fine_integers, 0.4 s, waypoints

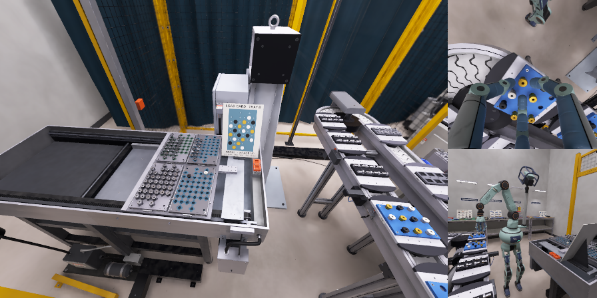R 58 -399 65, 0 0 -100, 100 3 0, 29, tips 0 -23 147, 20 12 146, -20 11 146. Base. Camera 54 212 626, 75 1 -66, 2 -100 0
5823,-39936,6454,-21883,-22532,-54,2937,0,-2252,14678,1982,1155,14649,-1958,1128,14605,0,0,0

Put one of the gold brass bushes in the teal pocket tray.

5935,-39932,4214,-21848,-22622,8,3021,0,-2207,14655,1969,1159,14635,-2009,1183,14613,-47,-16,1
